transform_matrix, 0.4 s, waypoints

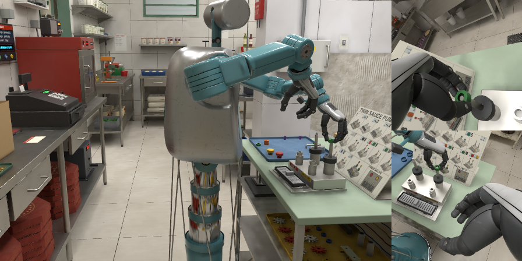R 258 -323 334, -35 43 -83, 94 13 -33, 40, tips 15 19 125, 21 74 125, 4 74 125. L 474 -122 191, 0 0 -100, -74 68 0, 18, tips 16 -29 125, 24 -61 125, 6 -62 125. Base. Camera -53 -1414 529, 1 97 -23, 100 -1 0
right matrix: 0.037 0.936 -0.351 0.258 0.893 0.127 0.433 -0.323 0.449 -0.329 -0.830 0.334; gripper: 0.040; thumb: 0.015 0.019 0.125; index: 0.021 0.074 0.125; middle: 0.004 0.074 0.125
left matrix: -0.675 -0.737 -0.001 0.474 -0.737 0.675 0.003 -0.122 -0.002 0.002 -1.000 0.191; gripper: 0.018; thumb: 0.016 -0.029 0.125; index: 0.024 -0.061 0.125; middle: 0.006 -0.062 0.125
base: 0.000 0.000 0.000

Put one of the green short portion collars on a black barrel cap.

right matrix: 0.037 0.936 -0.351 0.259 0.893 0.127 0.433 -0.323 0.449 -0.329 -0.830 0.334; middle: 0.004 0.074 0.124
left matrix: -0.675 -0.737 -0.001 0.474 -0.737 0.675 0.004 -0.122 -0.002 0.003 -1.000 0.183; gripper: 0.003; thumb: 0.017 -0.038 0.122; index: 0.023 -0.057 0.124; middle: 0.006 -0.058 0.123
base: 0.000 0.001 0.000
